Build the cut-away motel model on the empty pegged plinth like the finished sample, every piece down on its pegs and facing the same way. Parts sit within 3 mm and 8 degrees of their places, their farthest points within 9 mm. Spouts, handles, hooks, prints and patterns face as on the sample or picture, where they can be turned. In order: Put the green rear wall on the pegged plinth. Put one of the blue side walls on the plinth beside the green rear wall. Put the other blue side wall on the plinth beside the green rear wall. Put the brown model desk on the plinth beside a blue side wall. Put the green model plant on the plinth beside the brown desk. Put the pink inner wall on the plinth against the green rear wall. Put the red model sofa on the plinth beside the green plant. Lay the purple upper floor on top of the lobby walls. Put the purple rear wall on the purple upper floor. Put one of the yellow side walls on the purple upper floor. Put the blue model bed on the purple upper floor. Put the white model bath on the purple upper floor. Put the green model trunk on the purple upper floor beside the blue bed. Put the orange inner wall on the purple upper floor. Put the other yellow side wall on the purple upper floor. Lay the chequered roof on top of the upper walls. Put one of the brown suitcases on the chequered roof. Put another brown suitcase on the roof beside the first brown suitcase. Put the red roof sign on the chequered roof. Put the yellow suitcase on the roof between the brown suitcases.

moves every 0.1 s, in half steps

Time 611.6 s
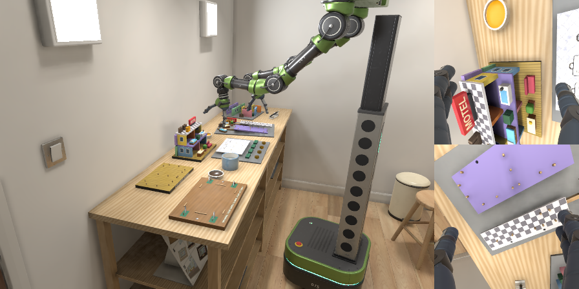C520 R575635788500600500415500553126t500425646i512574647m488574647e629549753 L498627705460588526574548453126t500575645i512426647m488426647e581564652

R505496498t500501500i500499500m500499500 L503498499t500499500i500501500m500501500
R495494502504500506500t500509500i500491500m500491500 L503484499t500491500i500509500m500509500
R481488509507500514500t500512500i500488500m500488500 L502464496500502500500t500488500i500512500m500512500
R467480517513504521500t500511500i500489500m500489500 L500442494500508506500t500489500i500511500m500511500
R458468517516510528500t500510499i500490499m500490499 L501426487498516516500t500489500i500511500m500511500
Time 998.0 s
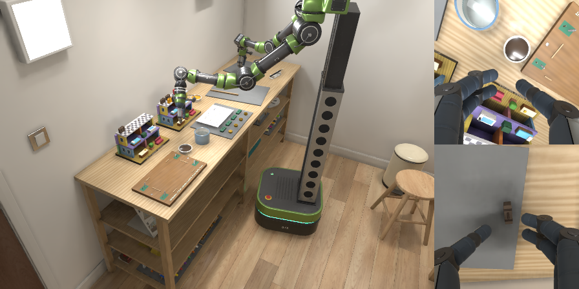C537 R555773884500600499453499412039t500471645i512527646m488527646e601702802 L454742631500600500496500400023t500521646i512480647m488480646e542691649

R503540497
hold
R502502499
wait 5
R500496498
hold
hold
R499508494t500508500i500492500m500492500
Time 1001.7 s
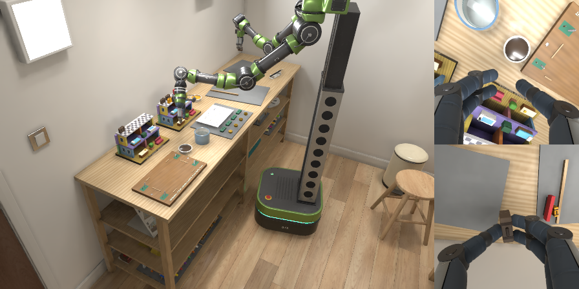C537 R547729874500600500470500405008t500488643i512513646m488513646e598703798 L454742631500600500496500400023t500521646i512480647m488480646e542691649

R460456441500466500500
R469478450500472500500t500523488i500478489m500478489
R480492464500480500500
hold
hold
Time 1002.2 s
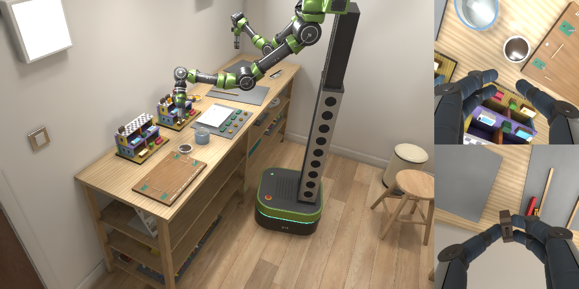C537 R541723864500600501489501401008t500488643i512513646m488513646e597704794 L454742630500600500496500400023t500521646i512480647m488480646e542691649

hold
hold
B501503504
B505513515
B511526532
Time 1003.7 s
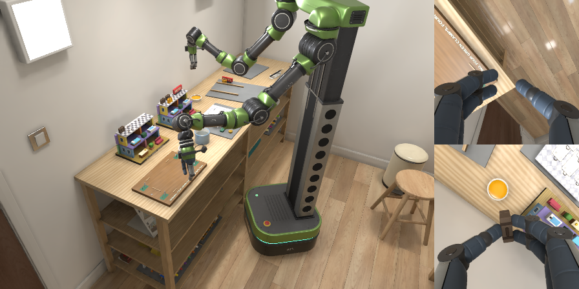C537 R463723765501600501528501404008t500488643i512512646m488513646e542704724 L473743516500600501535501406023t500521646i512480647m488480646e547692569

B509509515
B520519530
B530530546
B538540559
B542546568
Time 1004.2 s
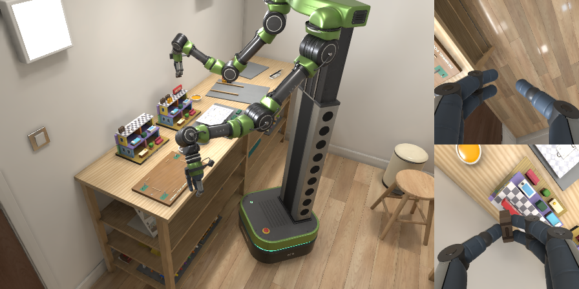C537 R437724727500600500542500409008t500488643i512512646m488513646e524704700 L484742483500600499548499412023t500521646i512480647m488480646e548690547

B544548571
B542546569
B538541562
B531533552
B523524538
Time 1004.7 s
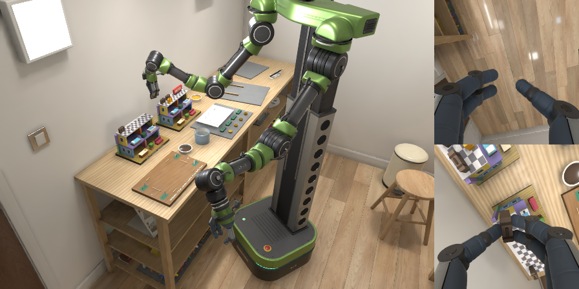C537 R412723659500600501560501420008t500488643i512512646m488513646e502705651 L510743431500600500566500425023t500521646i512480647m488480646e560692507

B513513522
hold
hold
hold
hold
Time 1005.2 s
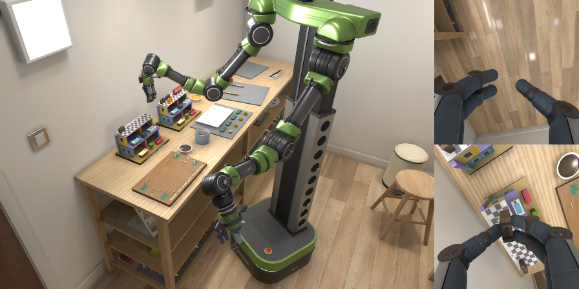C537 R410723654500600500562500422008t500488643i512512646m488513646e499704643 L514742428500600500568500426023t500521646i512480647m488480646e563692502

hold
hold
hold
hold
hold
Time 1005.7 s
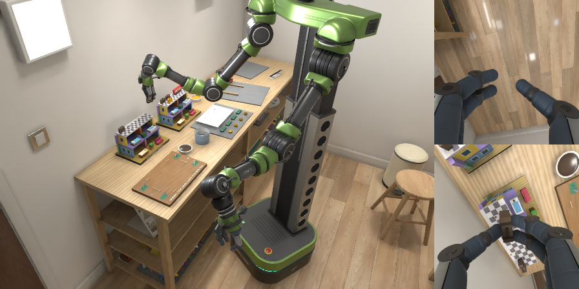C537 R409723652500600501562500422008t500488643i512512646m488513646e499704642 L513743426500600500568500427023t500521646i512480647m488480646e563691501

hold
R488498489500494500500
R470498470499488498500
R446498449499480496500
R429502436497474495500t500521490i500477488m500477488
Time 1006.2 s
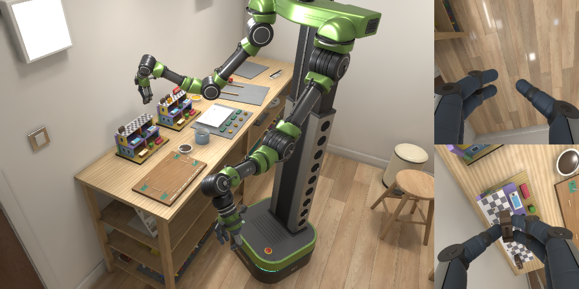C537 R403723648502600500568499427008t500488643i512512646m488513646e495702641 L513742426500600500568500426023t500521646i512480647m488480646e563691501

R417510425495468495500
R413520422495466495500
R417538423495466497500
R425554427495470497500
R442572441494476499500
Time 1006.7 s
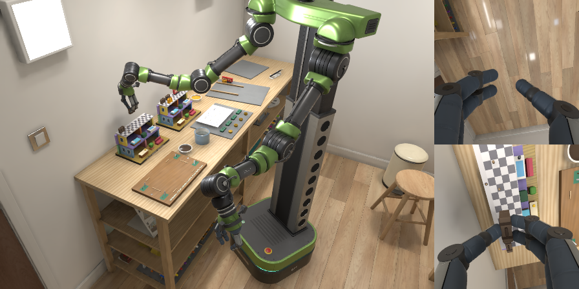C537 R386731632507600498583493445008t500487644i512512645m488512645e483689636 L513742426500600500568500426023t500521646i512480647m488480646e563691501

R459582458496484499500
R479580477
R492564490498496501500
R500538498
hold
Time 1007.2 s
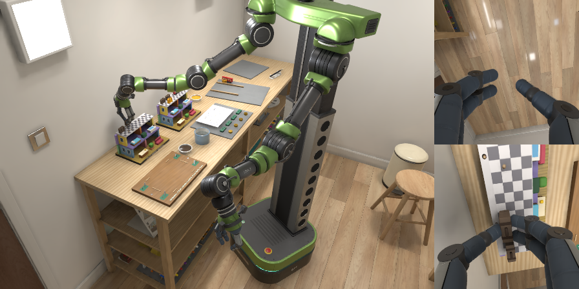C537 R381744627508600497586492450008t500487644i512512645m488512645e478683633 L513742426500600500568500426023t500521646i512480647m488480646e563691501

hold
hold
hold
R504502499501500502500
R505504497503500505500
R507506497
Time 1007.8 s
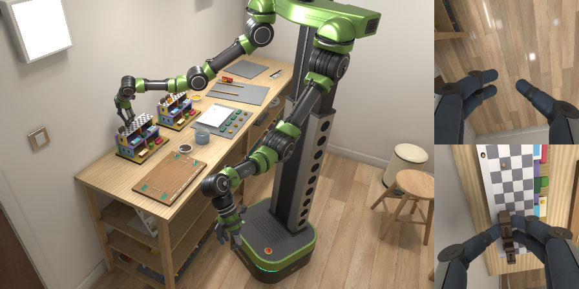C537 R381746627506600497586494449008t500487644i512512645m488512645e479684633 L513742426500600500568500426023t500521646i512480647m488480646e563691501

R504504499
R504506501
R504508501
R504512501
R504514501
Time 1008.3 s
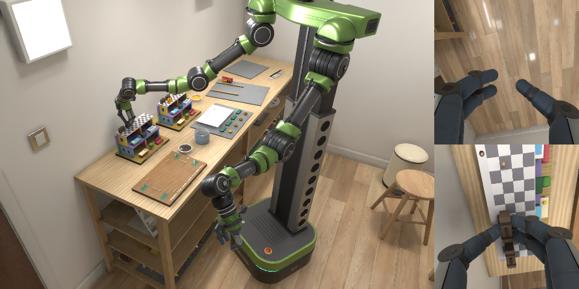C537 R381747627505600498586494449008t500487644i512512645m488512645e480685633 L513742426500600500568500426023t500521646i512480647m488480646e563691501

R506514501
R506512501
hold
R506508501
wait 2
R504506501t500512495i500488495m500488495
R504504501t500499500i500499500m500499500
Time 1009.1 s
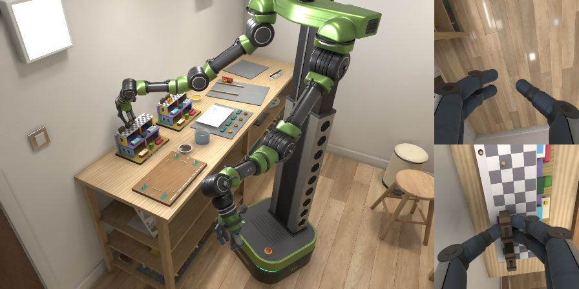C537 R382748627505600498586495449009t500487644i512512645m488513645e479685633 L514742426500600500568500426023t500521646i512480647m488480646e563691501

R502502500t500498500i500501500m500501500
R502500500500500500500t500498500i500503500m500503500
Rt500497500i500504500m500504500
R501492502t500495500i500506500m500506500
R503474503t500495501i500506501m500505501
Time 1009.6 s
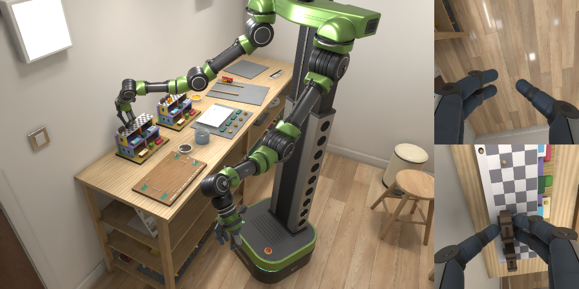C537 R381749627505600498586495449020t500481644i512518646m488518646e479685633 L513742426500600500568500426023t500521646i512480647m488480646e563691501

R505452505t500496501m500504501
R512428517500506500500
R524416536502512500500
R539422569501524502500i500501500m500501500
R554436595503532503500
